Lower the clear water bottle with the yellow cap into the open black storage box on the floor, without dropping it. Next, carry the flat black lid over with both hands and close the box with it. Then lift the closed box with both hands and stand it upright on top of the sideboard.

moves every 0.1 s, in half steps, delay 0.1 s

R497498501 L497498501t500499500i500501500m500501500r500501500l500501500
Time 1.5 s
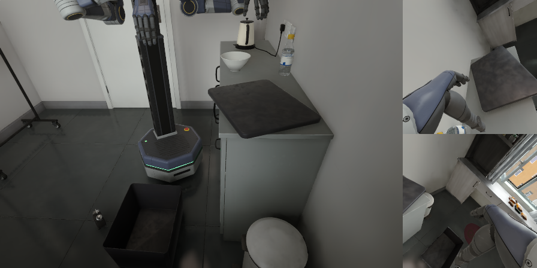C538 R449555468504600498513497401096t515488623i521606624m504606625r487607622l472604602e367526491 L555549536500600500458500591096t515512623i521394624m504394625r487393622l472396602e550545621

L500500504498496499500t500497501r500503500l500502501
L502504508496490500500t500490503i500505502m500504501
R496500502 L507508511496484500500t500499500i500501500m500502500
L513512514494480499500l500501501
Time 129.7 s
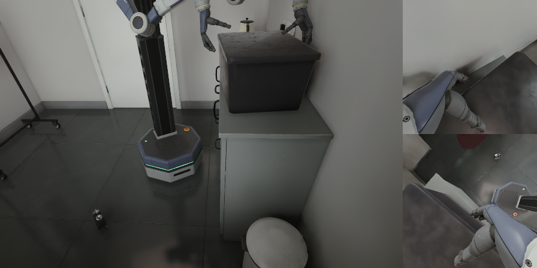C538 R516563510580559487440577478096t515488623i521605624m504606625r488607621l472604602e427551528 L603569515443572461418451529096t515512623i521394624m504394625r487393622l472396602e539529577

R469424503491490500500 L492420514
R446440495485482498500 L483414518496500500500
R427464486479476500500e455518470 L476412523491500500500
R420480482478474499500e442526472 L466416531489502499500
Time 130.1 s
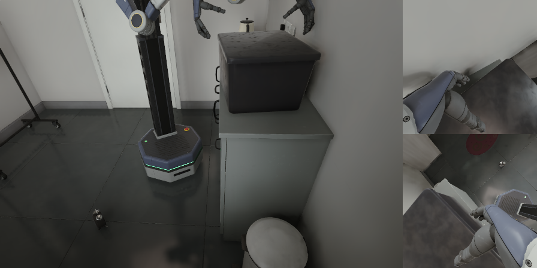C538 R506550509582557491444574462096t515488623i521605624m504606625r488607621l472604602e422552523 L600551519443571458418452531096t515512623i521394624m504394625r487393622l472396602e540530577

R423486482478474499500e437530481 L461420536487502499500
R425490483478474499500e437528485 L460426537486500501500e498516515
R427490484479474500500 L461428540484500500500
R433490485479476500500 L463434537486502501500
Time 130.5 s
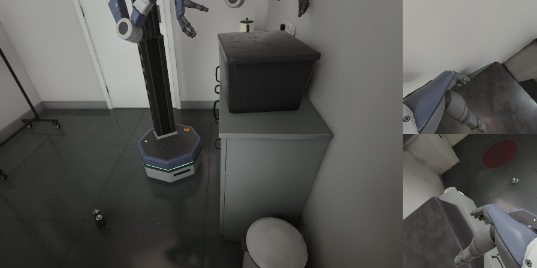C538 R489548505583556499455566440096t515488623i521605624m504606625r488607621l472604602e408558520 L592534526444567451417457535096t515512623i521394624m504394625r487393622l472396602e539535580

R439490486481480501500 L464440530486502501500
R447492488484482500500 L469450526487502502500
R453494490487484499500 L474458522490502501500
R463494493491488500500 L478464518493500501500
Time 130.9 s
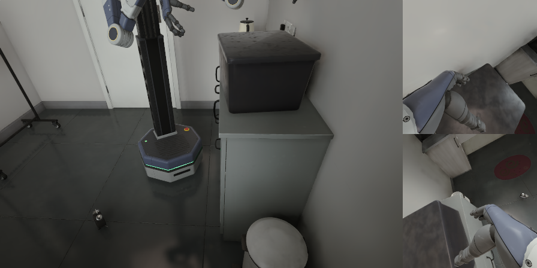C538 R478546503583556504465557426096t515488623i521605624m504606625r488607621l472604602e397563521 L586523532443562446418460540096t515512623i521394624m504394625r487393622l472396602e539535580

R472494496493492501500 L483472513496500500500
R483496497496496500500 L491484508496500500500
hold
hold
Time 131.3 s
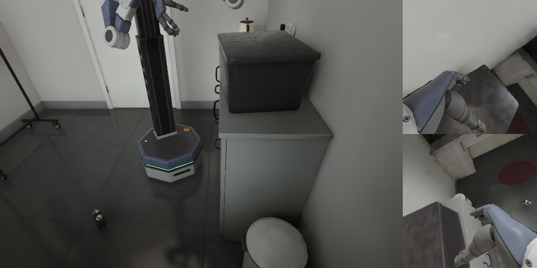C538 R474545502583556505468555423096t515488623i521605624m504606625r488607621l472604602e394564522 L584519534444560443417461541096t515512623i521394624m504394625r487393622l472396602e539535580

hold
hold
hold
L495498502
L492498502
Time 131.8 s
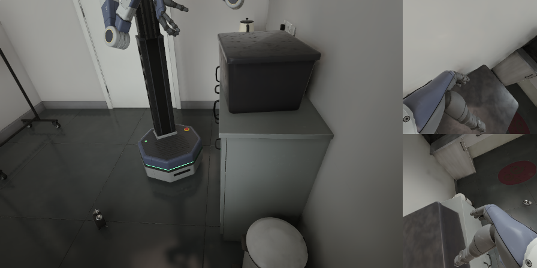C538 R474545502583556505468555423096t515488623i521605624m504606625r488607621l472604602e394564522 L584519534444560444417461541096t515512623i521394624m504394625r487393622l472396602e539535580

hold
hold
hold
hold
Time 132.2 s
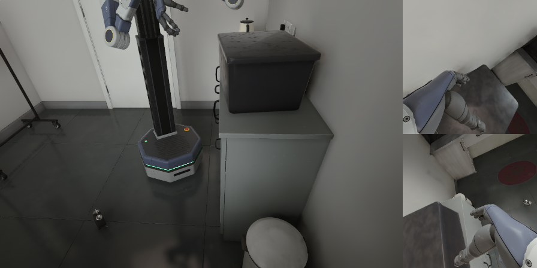C538 R474545502583556505468555423096t515488623i521605624m504606625r488607621l472604602e394564522 L584519534444560444418461541096t515512623i521394624m504394625r487393622l472396602e538535580

hold
hold
hold
hold
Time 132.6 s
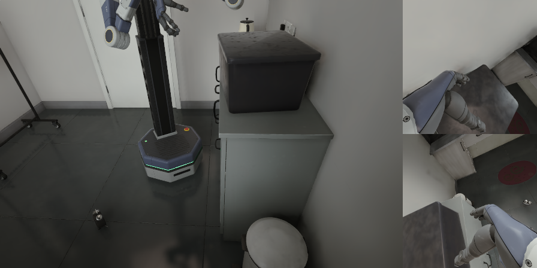C538 R474545502583556505468555423096t515488623i521605624m504606625r488607621l472604602e394564522 L584519534444560444418461541096t515512623i521394624m504394625r487393622l472396602e538535580

hold
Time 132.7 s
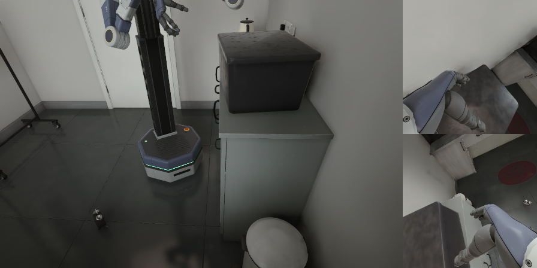C538 R474545502583556505468555423096t515488623i521605624m504606625r488607621l472604602e394564522 L584519534444560444418461541096t515512623i521394624m504394625r487393622l472396602e538535580

hold
hold
hold
hold
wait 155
done
